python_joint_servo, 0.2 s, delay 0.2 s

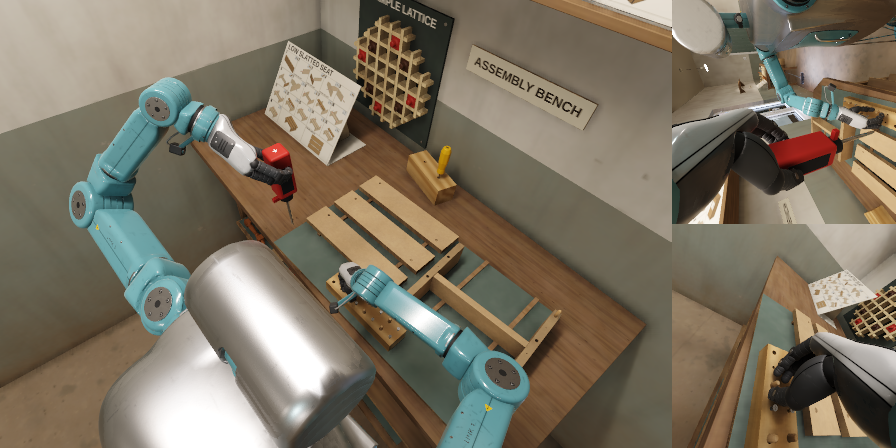R joints 82 0 -93 91 52 -57 39, 414 164 66, 0 0 -100, 51 86 0, 17, tips 15 31 125, 23 63 125, 6 63 126. L joints 126 91 -68 117 138 -76 -80, 354 308 451, 76 -20 -62, 26 97 0, 36, tips 16 -21 124, 23 -72 126, 7 -71 125. Torso joints 312. Base. Camera 22 -173 959, 46 45 -77, 70 -72 0
right.servo_j([1.428, 0.003, -1.620, 1.590, 0.916, -0.994, 0.684])
right.gripper.move(0.017)
right.move_thumb(0.015, 0.031, 0.125)
right.move_index(0.023, 0.063, 0.125)
right.move_middle(0.006, 0.063, 0.126)
left.servo_j([2.197, 1.594, -1.182, 2.050, 2.400, -1.326, -1.395])
left.gripper.move(0.036)
left.move_thumb(0.016, -0.021, 0.124)
left.move_index(0.023, -0.072, 0.126)
left.move_middle(0.007, -0.071, 0.125)
torso.move(0.312)
base.move(0.000, 0.000, 0.000)

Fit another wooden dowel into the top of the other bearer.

right.servo_j([1.423, 0.004, -1.623, 1.588, 0.909, -0.990, 0.684])
right.gripper.move(0.006)
right.move_thumb(0.015, 0.037, 0.125)
right.move_index(0.023, 0.058, 0.125)
right.move_middle(0.006, 0.057, 0.126)
left.servo_j([2.198, 1.593, -1.181, 2.050, 2.400, -1.327, -1.393])
left.gripper.move(0.020)
left.move_thumb(0.020, -0.057, 0.111)
left.move_index(0.021, -0.052, 0.120)
left.move_middle(0.006, -0.053, 0.118)
